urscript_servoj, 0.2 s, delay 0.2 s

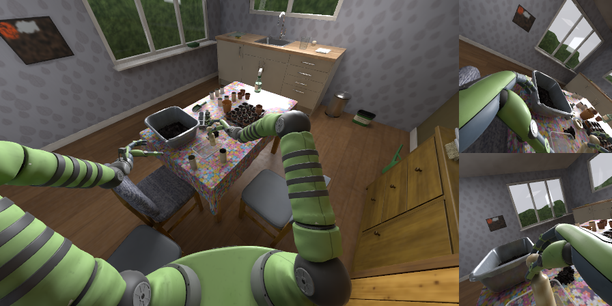R joints -8 59 -5 84 -51 -40 69, 826 35 166, 24 82 -52, 92 -2 39, 32, tips 15 21 148, 23 68 144, 6 69 144. L joints 7 14 -14 136 -23 -41 69, 620 312 248, 66 -61 -44, -67 -75 3, 118, tips 15 27 141, 23 -110 144, 6 -110 144. Torso joints 424. Camera 53 -8 787, 67 -7 -74, -11 -99 0
servoj([-0.1377, 1.0252, -0.0903, 1.4620, -0.8862, -0.7055, 1.1980]) # right
rq_move(185) # right
set_thumb([0.015, 0.021, 0.148]) # right
set_index([0.023, 0.068, 0.144]) # right
set_middle([0.006, 0.069, 0.144]) # right
servoj([0.1182, 0.2408, -0.2423, 2.3796, -0.3975, -0.7215, 1.1966]) # left
rq_move(0) # left
set_thumb([0.015, 0.027, 0.141]) # left
set_index([0.023, -0.110, 0.144]) # left
set_middle([0.006, -0.110, 0.144]) # left
set_torso([0.424])

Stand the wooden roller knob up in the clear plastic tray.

servoj([-0.0549, 1.1148, -0.0408, 1.3632, -1.0480, -0.8650, 1.3160]) # right
rq_move(217) # right
set_thumb([0.016, 0.040, 0.147]) # right
set_index([0.020, 0.047, 0.137]) # right
set_middle([0.006, 0.058, 0.140]) # right
